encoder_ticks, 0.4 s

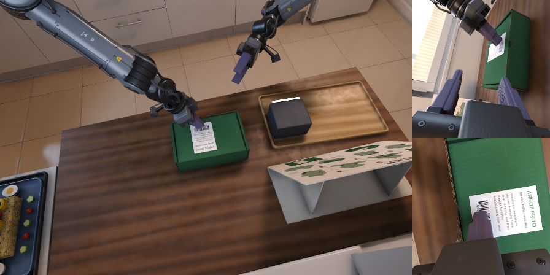R joints 66 39 -118 93 -25 -7 44, 409 -124 880, 7 42 -90, 100 1 8, 0. L joints 24 38 -119 99 66 -3 -47, 289 38 953, 74 -65 -18, -24 0 -97, 60. Torso joints 611. Base. Camera 865 -125 1594, -49 2 -87, 17 98 -7
2802,2487,706,3105,1761,1969,2553,0,2325,2475,698,3176,2795,2017,1518,60,611,0,0,2048

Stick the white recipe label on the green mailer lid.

2792,2481,706,3088,1768,1974,2547,0,2325,2476,697,3177,2795,2017,1517,60,611,0,0,2048
